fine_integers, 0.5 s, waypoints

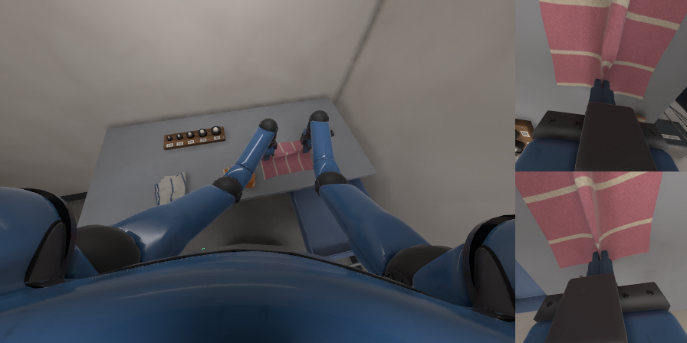R 667 -221 842, 3 1 -100, 96 27 3, 4. L 609 -12 841, 3 0 -100, -96 -27 -3, 3. Base. Camera 98 3 1586, 49 3 -87, 6 -100 0
66730,-22141,84240,18895,24825,380,391,60884,-1192,84137,-24896,18851,-355,321,0,0,0

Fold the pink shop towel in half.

68673,-21411,93329,18424,24195,1738,0,62922,-729,93281,-24077,18308,-1426,0,5,7,1
